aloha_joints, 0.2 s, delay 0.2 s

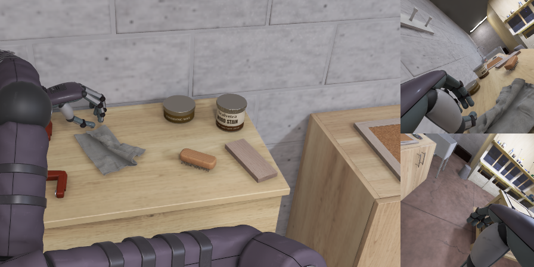R joints -86 41 -55 92 -7 44 42, 556 95 1064, 0 0 -100, 100 0 0, 114, tips 15 -24 137, 21 109 141, 4 109 141, -13 110 136, -28 111 118. L joints 88 23 -29 71 92 85 -109, 88 826 964, 50 24 -83, -75 -36 -56, 12, tips 15 -31 138, 21 -56 139, 4 -60 140, -12 -56 136, -27 -59 120. Torso joints 428. Camera 338 -277 1725, 2 81 -58, 100 0 4
[1.541, 0.407, -0.511, 1.246, 1.601, 1.486, -1.909, 0.10, 0.015, -0.031, 0.138, 0.021, -0.056, 0.139, 0.004, -0.060, 0.140, -0.012, -0.056, 0.136, -0.027, -0.059, 0.120, -1.495, 0.721, -0.962, 1.614, -0.130, 0.761, 0.727, 1.00, 0.015, -0.024, 0.137, 0.021, 0.109, 0.141, 0.004, 0.109, 0.141, -0.013, 0.110, 0.136, -0.028, 0.111, 0.118, 0.428]

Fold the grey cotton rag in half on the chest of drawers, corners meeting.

[1.274, 0.309, -0.553, 1.222, 1.221, 1.310, -1.714, 0.18, 0.015, -0.025, 0.140, 0.021, -0.060, 0.140, 0.004, -0.060, 0.140, -0.012, -0.060, 0.136, -0.027, -0.063, 0.120, -1.495, 0.721, -0.961, 1.613, -0.130, 0.761, 0.727, 1.00, 0.015, -0.024, 0.137, 0.021, 0.109, 0.141, 0.004, 0.109, 0.141, -0.013, 0.110, 0.136, -0.028, 0.111, 0.118, 0.428]
